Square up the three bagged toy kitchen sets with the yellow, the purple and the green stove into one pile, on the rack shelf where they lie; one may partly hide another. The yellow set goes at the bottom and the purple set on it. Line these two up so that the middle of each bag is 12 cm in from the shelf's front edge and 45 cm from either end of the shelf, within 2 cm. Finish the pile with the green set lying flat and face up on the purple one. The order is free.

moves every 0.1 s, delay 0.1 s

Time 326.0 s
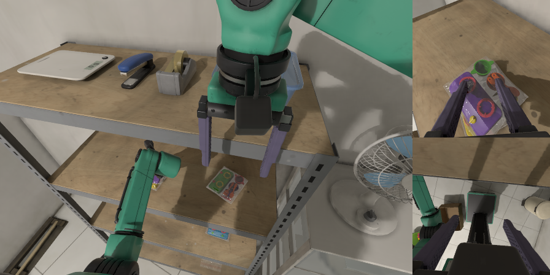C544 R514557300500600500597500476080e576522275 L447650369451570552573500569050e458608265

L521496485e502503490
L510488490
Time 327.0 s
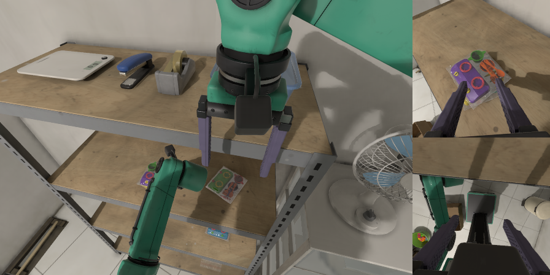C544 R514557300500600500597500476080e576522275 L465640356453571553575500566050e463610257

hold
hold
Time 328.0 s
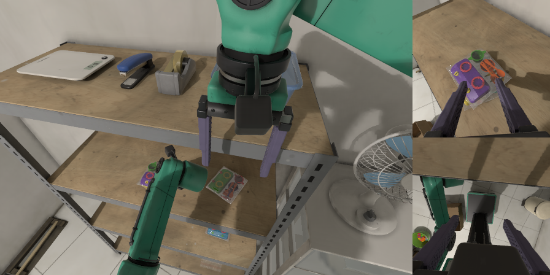C544 R514557300500600500597500476080e576522275 L465640356453571553575500566050e464610257

L526501496500511500500
L537501495501516500500
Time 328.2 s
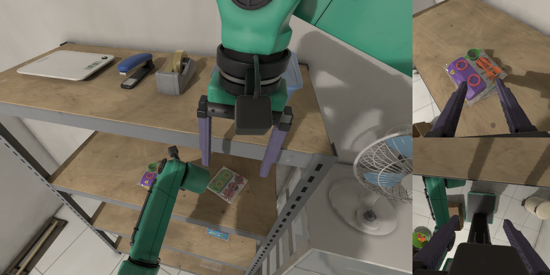C544 R514557300500600500597500476080e576522275 L471641355458571557580500560050e463610256

L546501494501519500500
L550502493500520500500e500501496
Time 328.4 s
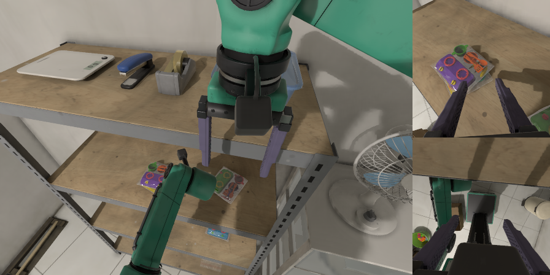C544 R514557300500600500597500476080e576522275 L478641355464570561586500551050e463610255

L552502493500521500500e499501499
L552502494501522500500
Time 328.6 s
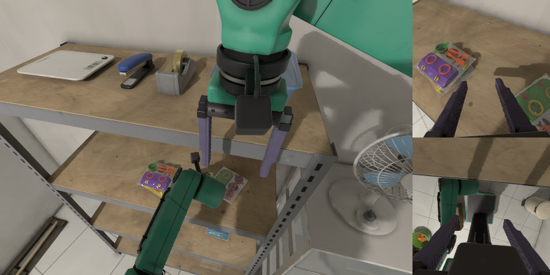C544 R514557300500600500597500476080e576522275 L492642353476570567594500533050e463610254

L551502493501522500500
L550502492500521500500
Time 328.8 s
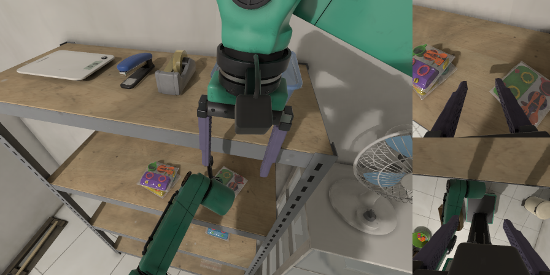C544 R514557300500600500597500476080e576522275 L501642352484570570598500522050e463610253

L547501493500519499500e502499507
L538501494501515499500e500499508
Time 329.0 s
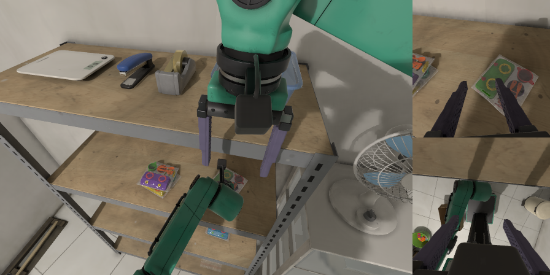C544 R514557300500600500597500476080e576522275 L512643350495570571600500506050e464610253

L526501496501511500500e501499506
L512500498500506500500
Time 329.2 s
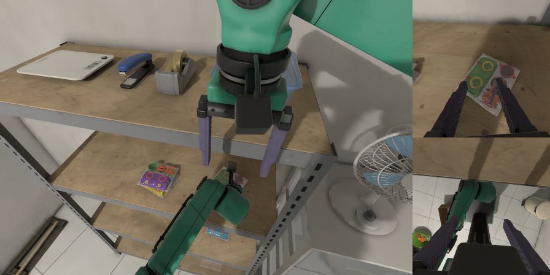C544 R514557300500600500597500476080e576522275 L519643349502569572600500496050e464610255

L503499498
hold
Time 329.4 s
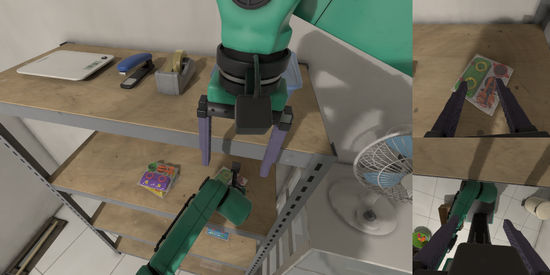C544 R514557300500600500597500476080e576522275 L521643349505569572600501493050e465610256

hold
hold
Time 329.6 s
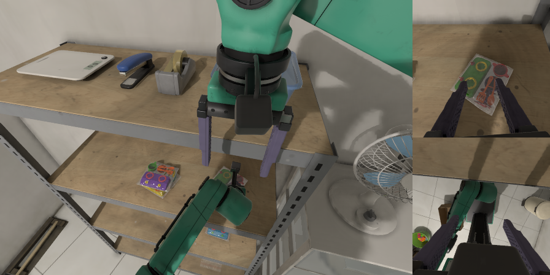C544 R514557300500600500597500476080e576522275 L521643349505569572600500493050e465610256

hold
L499500500
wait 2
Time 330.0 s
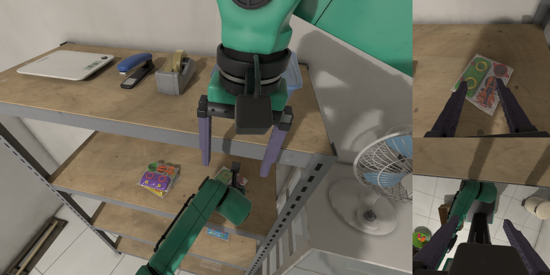C544 R514557300500600500597500476080e576522275 L521643349505569572600500493050e465610256

L500505506500500499500
L500511513
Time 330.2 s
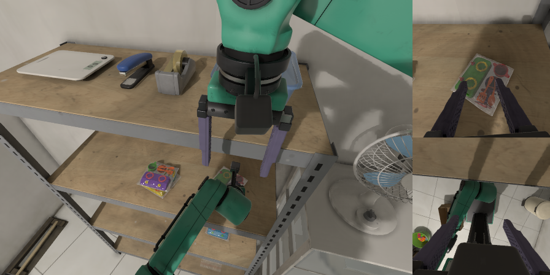C544 R514557300500600500597500476080e576522275 L521644350505569572600500493050e465610256

L501516516
L502518516
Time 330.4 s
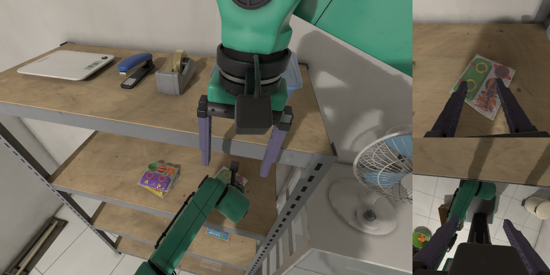C544 R514557300500600500597500476080e576522275 L521646353505570572600500493050e465610258

L501517511
L499514503500499500500
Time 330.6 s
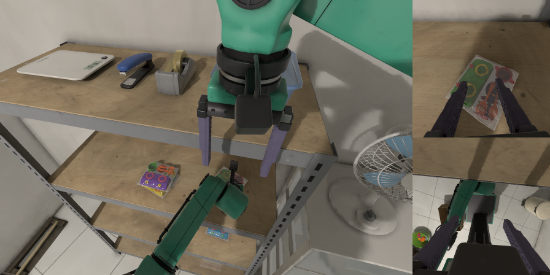C544 R514557300500600500597500476080e576522275 L522650356505570572600500493050e467609260

L490507492499495500500
L480505481496491500500
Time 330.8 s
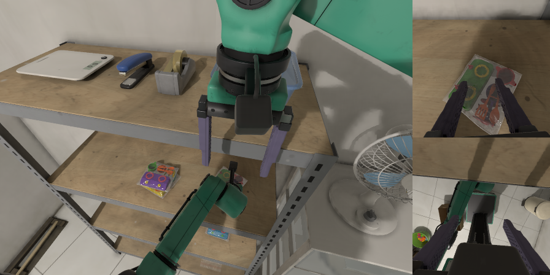C544 R514557300500600500597500476080e576522275 L521653357504569572600500495050e467609260

L472505474494488500500
L468505471493486500500e493504480
